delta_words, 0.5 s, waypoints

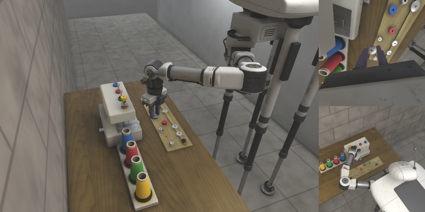R -19 645 837, 0 100 0, 65 0 76, 27. Base. Camera 775, 0 58 81, 100 0 0

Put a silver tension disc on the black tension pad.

R left 136 up 128 away 39 cw 27 tipleft 1 close 27 B500500500
